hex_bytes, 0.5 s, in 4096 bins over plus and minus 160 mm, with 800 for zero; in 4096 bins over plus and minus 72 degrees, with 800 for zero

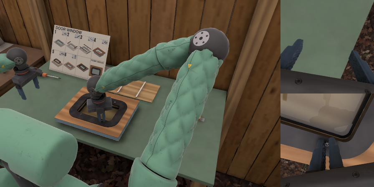R -184 803 766, 0 100 0, 98 0 18, 8. L -570 748 908, 0 100 0, -36 0 -93, 88. Base. Camera 870, 0 64 77, 100 -1 0

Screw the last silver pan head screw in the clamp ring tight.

8008068048047FFE20FFF80080080080080080033A800800800
